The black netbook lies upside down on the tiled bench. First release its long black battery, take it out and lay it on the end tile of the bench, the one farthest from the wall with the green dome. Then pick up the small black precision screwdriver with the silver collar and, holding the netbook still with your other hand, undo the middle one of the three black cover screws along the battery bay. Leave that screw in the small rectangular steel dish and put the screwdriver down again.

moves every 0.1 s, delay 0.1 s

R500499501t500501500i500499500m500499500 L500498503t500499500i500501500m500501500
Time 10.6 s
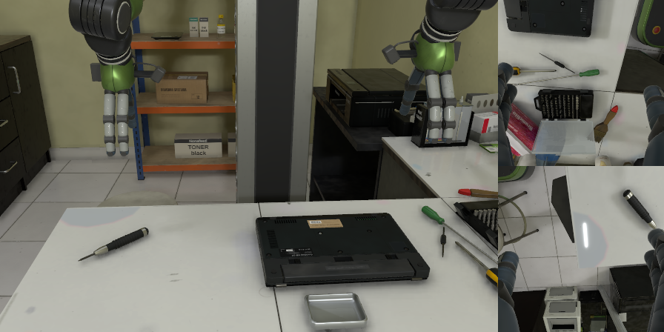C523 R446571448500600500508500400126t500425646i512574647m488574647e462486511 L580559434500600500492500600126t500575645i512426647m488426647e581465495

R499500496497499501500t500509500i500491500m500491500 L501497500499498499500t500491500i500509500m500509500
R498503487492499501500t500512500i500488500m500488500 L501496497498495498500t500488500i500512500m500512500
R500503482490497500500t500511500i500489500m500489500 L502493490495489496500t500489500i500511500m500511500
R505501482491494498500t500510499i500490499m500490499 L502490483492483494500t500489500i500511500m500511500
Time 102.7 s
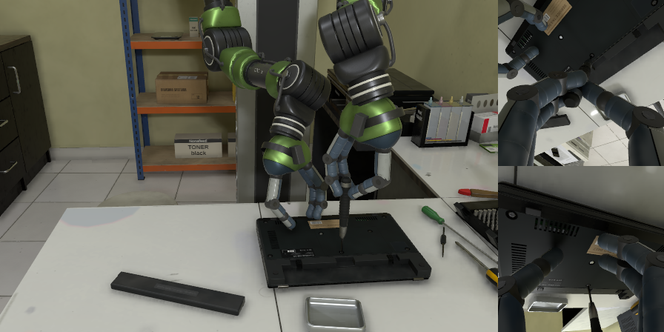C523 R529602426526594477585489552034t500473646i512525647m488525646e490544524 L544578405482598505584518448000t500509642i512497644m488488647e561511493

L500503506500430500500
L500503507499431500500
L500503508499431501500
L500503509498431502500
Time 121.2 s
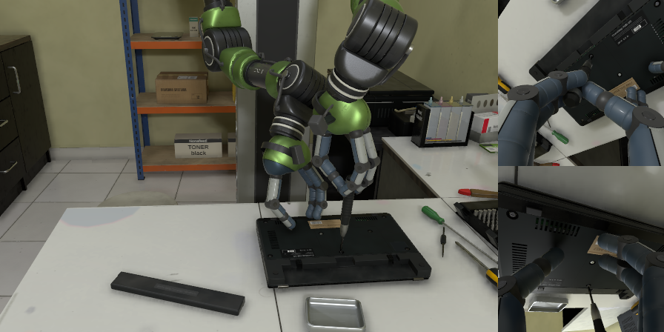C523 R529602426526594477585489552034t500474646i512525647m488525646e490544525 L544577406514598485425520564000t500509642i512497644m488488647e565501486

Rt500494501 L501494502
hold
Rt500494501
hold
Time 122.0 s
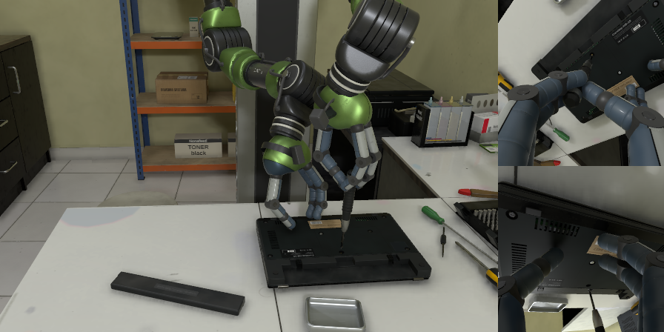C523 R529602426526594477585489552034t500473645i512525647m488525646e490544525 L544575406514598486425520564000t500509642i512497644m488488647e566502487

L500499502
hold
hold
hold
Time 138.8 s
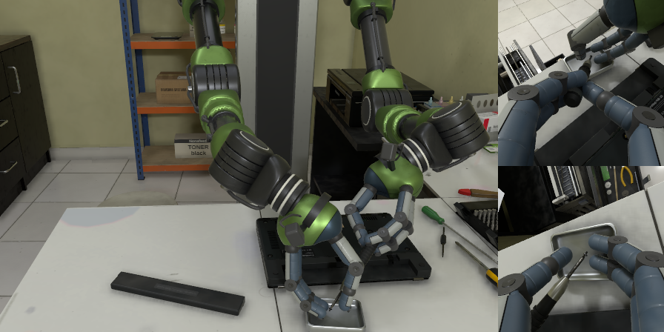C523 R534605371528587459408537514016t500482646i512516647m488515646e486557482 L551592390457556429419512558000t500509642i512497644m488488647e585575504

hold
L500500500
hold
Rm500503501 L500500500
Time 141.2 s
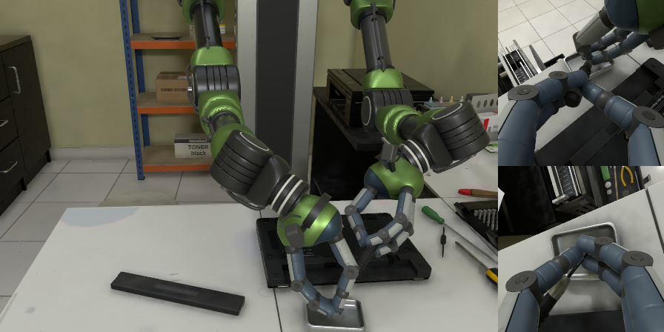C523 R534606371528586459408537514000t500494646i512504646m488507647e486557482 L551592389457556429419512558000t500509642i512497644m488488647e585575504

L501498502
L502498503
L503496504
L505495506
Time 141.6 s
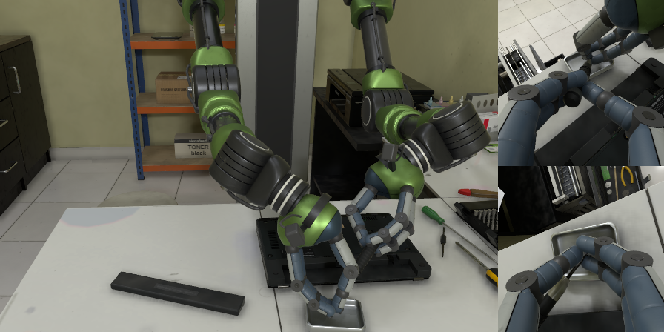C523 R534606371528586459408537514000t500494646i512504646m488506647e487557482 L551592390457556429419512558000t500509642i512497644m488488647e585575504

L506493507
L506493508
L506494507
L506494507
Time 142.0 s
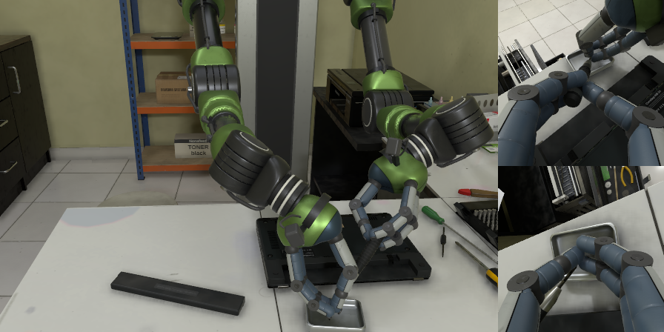C523 R534606371528586459408537514000t500495645i512504646m488504646e486557482 L553590392457556429419512558000t500509642i512497644m488488647e586576506

L505495505
L503496504
L502497503
hold
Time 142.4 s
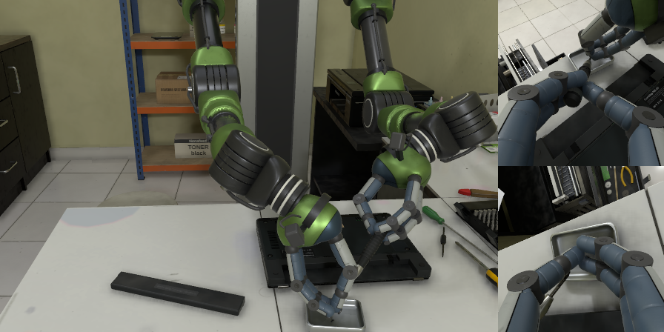C523 R534606371528586459408537514000t500495645i512504646m488504646e486557482 L554589393457556429419512558000t500509642i512497644m488488647e586577506

hold
hold
hold
hold
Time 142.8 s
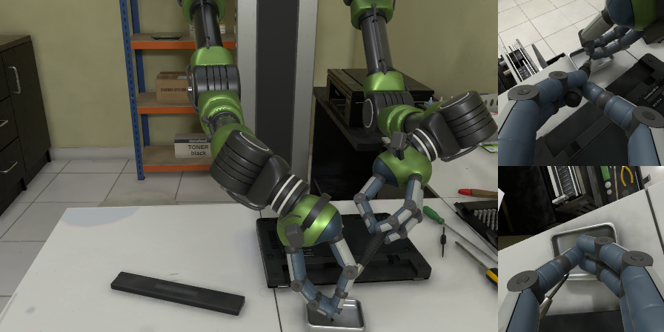C523 R534606371528586459408537514000t500495645i512504646m488504646e486557482 L555589393457556429419512558000t500509642i512497644m488488647e587577506

hold
hold
hold
hold
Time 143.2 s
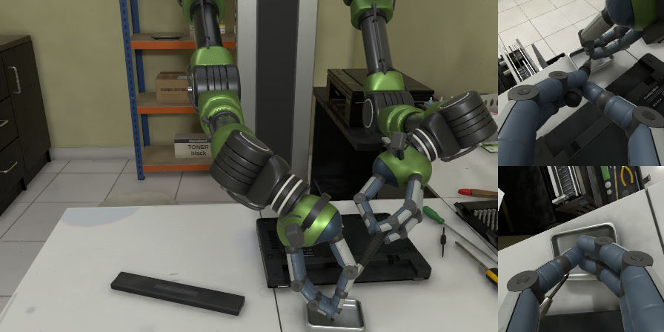C523 R534606371528586459408537514000t500495645i512504646m488504646e486557482 L555589393457556429419512558000t500509642i512497644m488488647e587577506

hold
hold
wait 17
R499496502t500502499 L500498504
R499492502t500497500i500503500m500504501 L501496507
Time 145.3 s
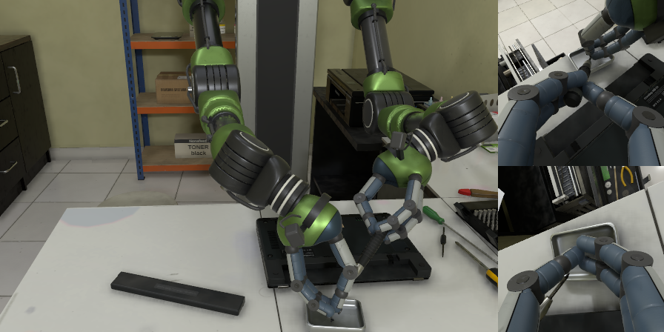C523 R534606371528586459408537514000t500495645i512504646m488504646e486557482 L555589393457556429419512558000t500509642i512497644m488488647e587577506

R498485503t500488500i500512500m500513501 L503493514
R496479503t500482500i500518500m500516500 L504490519
R490472505t500484500m500516500 L503488524
R481467505 L500488526
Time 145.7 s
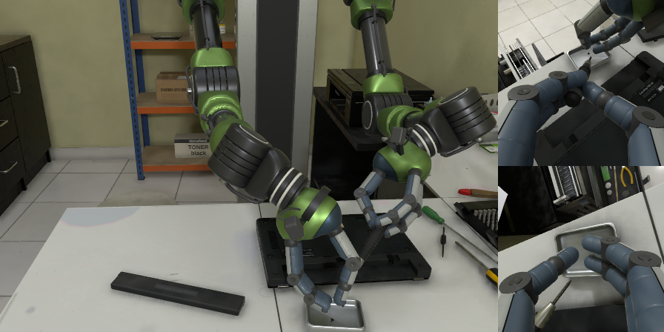C523 R534602372528586459408537514009t500486645i512513646m488513646e486558483 L556587397457556429419512558000t500509642i512497644m488488647e587579509

R470463507 L490490527499501501500
R460462507i500502500 L479494528498502502500
R449463508 L464498527498504503500
R441466508 L453501527497504503500
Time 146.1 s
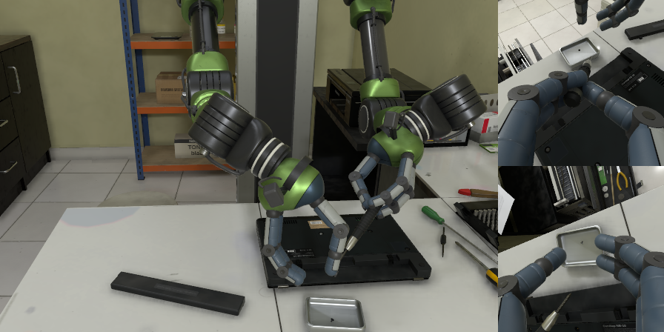C523 R524589373528586458408537514029t500476645i512522646m488523646e480562484 L552584406456555429420512559000t500509642i512497644m488488647e585585516

R433472508 L446503526497505504500
R428476509 L443503526496505504500
R425479509 L442503526497505505500
R424480509 L442504526497505505500
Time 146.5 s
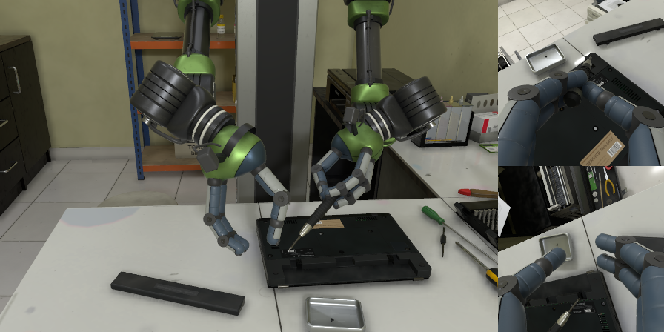C523 R505581375528586458408537514029t500476645i512523647m488523646e472563485 L536584413451551429422511562000t500509642i512497644m488488647e580588522

R424480508 L442506525497505505500
R425480508 L442509523496505505500
R429481508 L442513522496505505500
R436483508 L443515520496505505500
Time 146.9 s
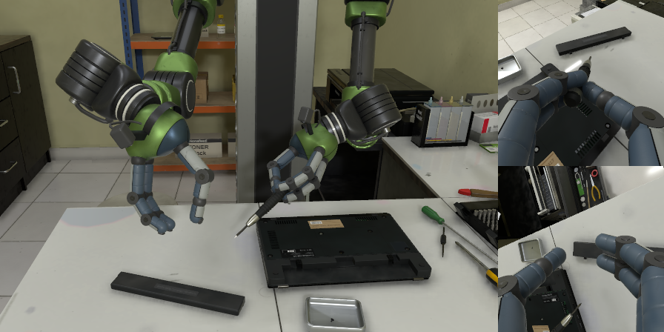C523 R479574378529586458408537514029t500476645i512523647m488523646e460561484 L517587421444546431425509566000t500509642i512497644m488488647e575591528

R450486507 L444518519497504504500
R464490505 L446519517497504504500
R481493503 L452520514497504504500
R492497502 L461521511
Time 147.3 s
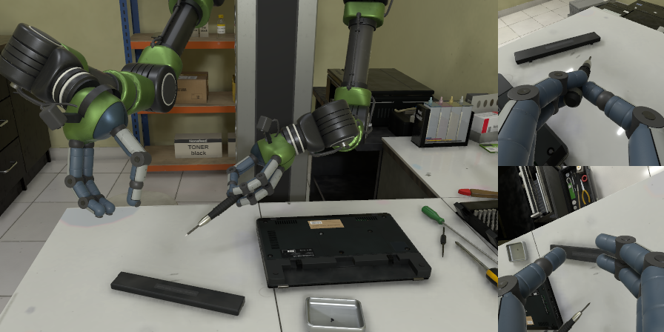C523 R460570379529586458408537514029t500476645i512523647m488523646e450557484 L497592427439540432428508569000t500509642i512497644m488488647e570593532

L473522507498502502500
L482521505
L490520503
L495518502
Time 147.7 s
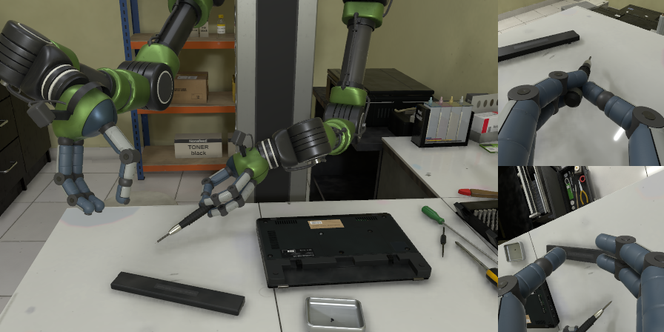C523 R458569379528586459408537514029t500476645i512523647m488523646e449556484 L485600430436537432430508571000t500509642i512497644m488488647e567593534

L498515501
L500512501t500481490m500526486
L500509501
L501507501
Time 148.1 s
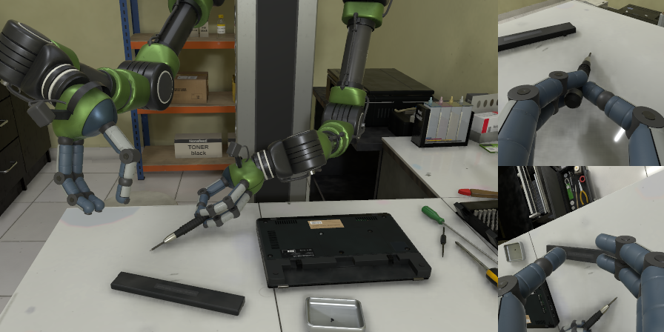C523 R458569380528586459408537514029t500476645i512523647m488523646e449556484 L484605430436536432430508571000t500509642i512498644m488488647e567593534

hold
hold
hold
hold
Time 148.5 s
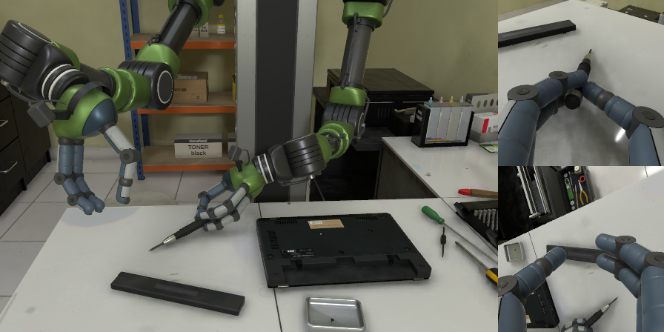C523 R458569380528586459408537514029t500476645i512523647m488523646e449556484 L484606430436535432430508571000t500509642i512498644m488488647e567593534

hold
hold
R502499500
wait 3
L501499501500500500500i500507497m500527485
hold
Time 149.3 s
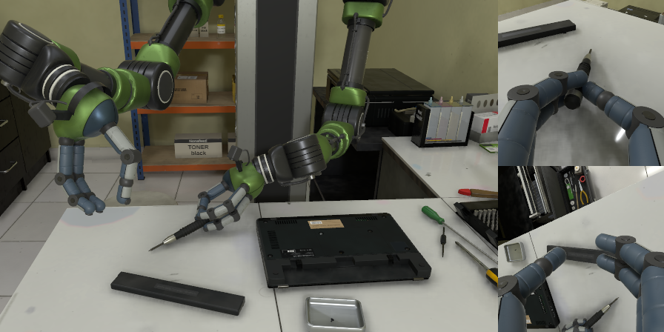C523 R458569379528586459408537514029t500476645i512523647m488523646e449556483 L484606430436535432430508571000t500509642i512498644m488488647e567593534

hold
hold
L501499501500500500500
Lm500528484
hold
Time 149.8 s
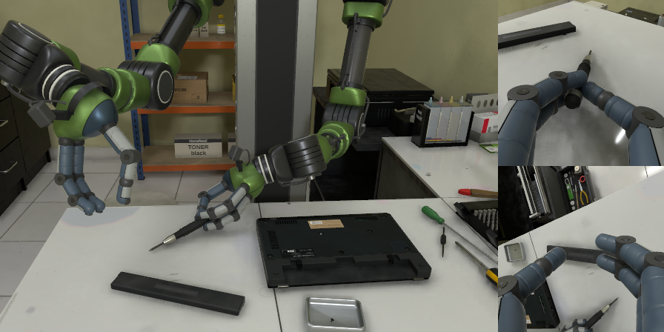C523 R458569379528586459408537514029t500476645i512523647m488523646e449556483 L484606430435534432430508571000t500509642i512498644m488488647e567593535

hold
Lm500526487
Lt500491496i500503499m500514494
Lt500501500i500499500m500500501
Lt500502500i500498500m500499500
Lt500503500i500497500m500498499
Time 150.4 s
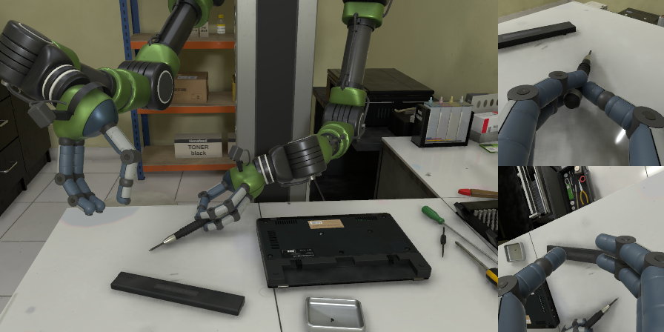C523 R458569379528586459408537514029t500476645i512523647m488523646e449556483 L484606430435534432430508571002t500511643i512497644m488485649e567593535

Lt500503500i500495501m500497499
Lt500511502i500483502m500492499
Lt500514502i500477502m500488498
Li500473502m500489498
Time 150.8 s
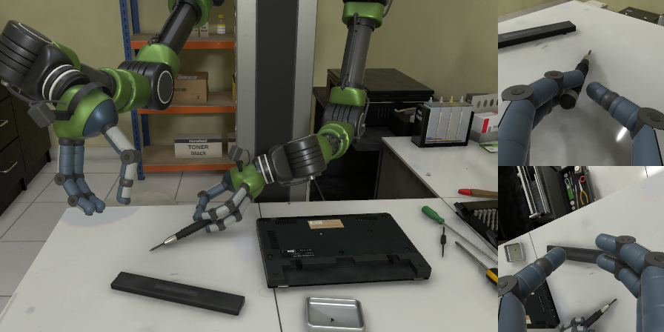C523 R458569379528586459408537514029t500476645i512523647m488523646e449556484 L484606430435535432430508571021t500520644i512487644m488476648e567593535

Lt500507501i500475501m500493497
Lt500503501i500480501
Li500486501m500502499
Li500501501m500503500
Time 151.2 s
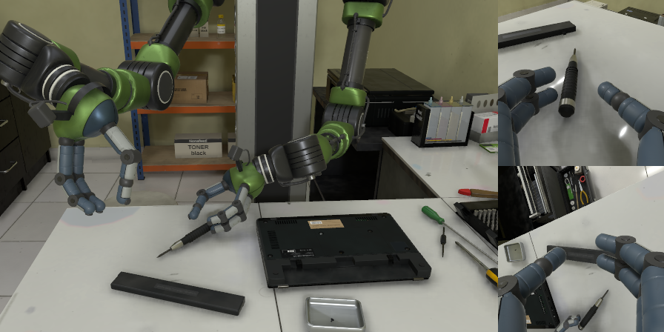C523 R458569379528586459408537514029t500476645i512523647m488523646e449556484 L484606430435534432430508571043t500526645i512465646m488469645e567593535

Li500509501m500504501
Li500512500m500504501
Li500508500
hold
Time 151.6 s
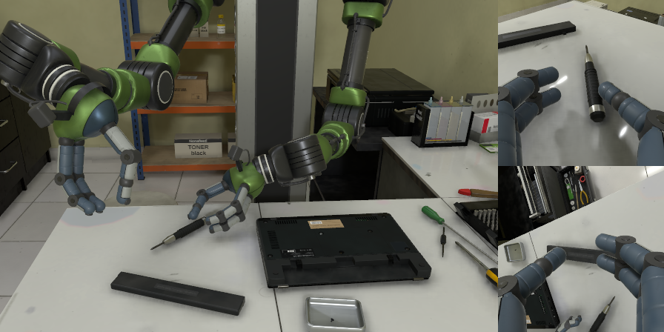C523 R458569379528586459408537514029t500476645i512523647m488523646e449556484 L484606430435534432430508571038t500527645i512471647m488473646e567593535

L501500501i500502500
L500501501502500499500
L501500501502500498500
L501495501
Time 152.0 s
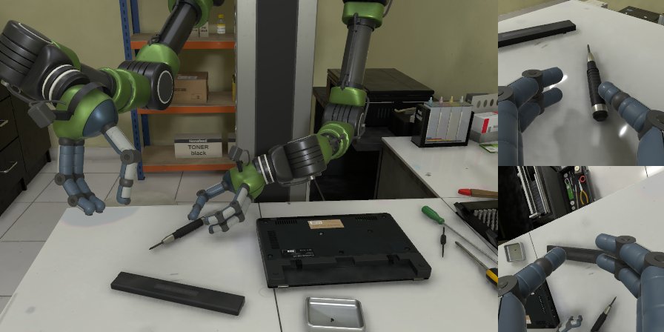C523 R458569379528586459408537514029t500476645i512523647m488523646e449556484 L484606430436535432430507571036t500527645i512474646m488474646e567593535

L503489502
L504482503
L508474506
L512467509
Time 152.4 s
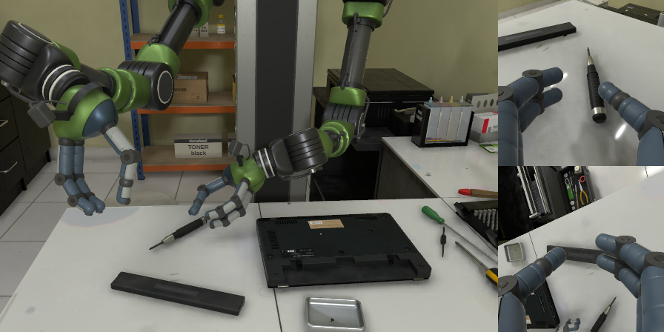C523 R458569379528586459408537514029t500476645i512523647m488523646e449556484 L485603430436537433430508571036t500527645i512474646m488474646e567593534

L518460512
L523455515
L526452517
L527453519
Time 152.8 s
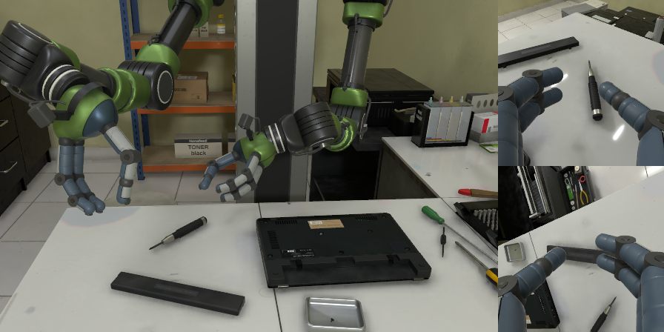C523 R458569379528586459408537514029t500476645i512523647m488523646e449556484 L491590434436537432430508571036t500527645i512474646m488474646e569594536

L523460516
L518469512
L511480507
hold
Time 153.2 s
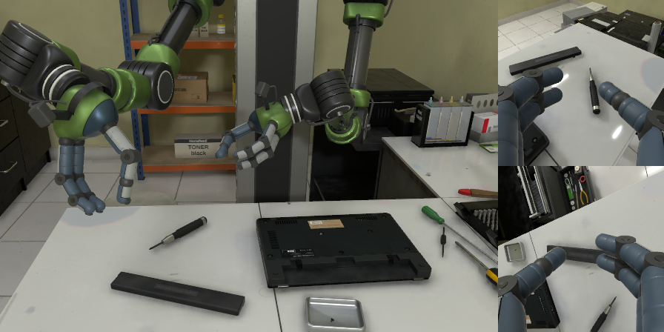C523 R458569379528586459408537514029t500476645i512523647m488523646e449556484 L498577439436537433430508571036t500527645i512474646m488474646e571595537

hold
hold
hold
hold
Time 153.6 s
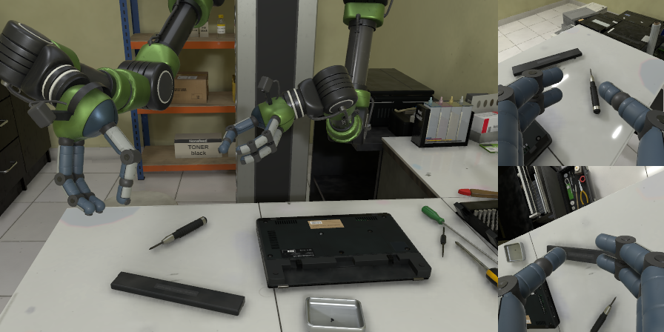C523 R458569379528586459408537514029t500476645i512523647m488523646e449556483 L498576439436537433430508571036t500527645i512474646m488474646e571595537

hold
hold
hold
hold
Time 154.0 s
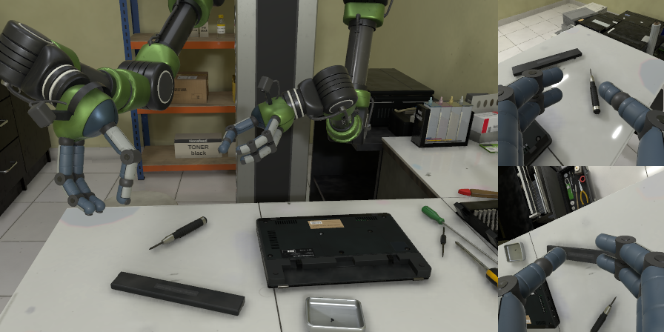C523 R458569379528586459408537514029t500476645i512523647m488523646e449556484 L498576439436537433430508571036t500527645i512474646m488474646e571595537

hold
hold
hold
hold
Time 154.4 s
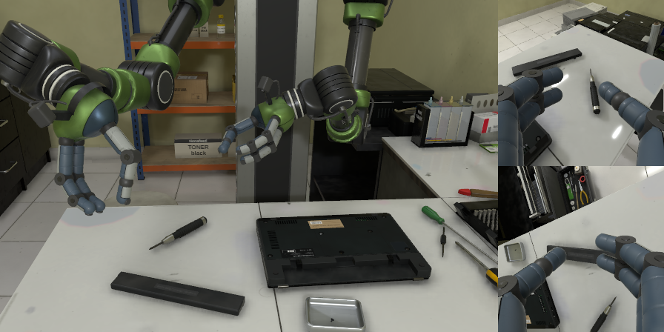C523 R458569379528586459408537514029t500476645i512523647m488523646e449556484 L498576439436537433430508571036t500527645i512474646m488474646e571595537

done
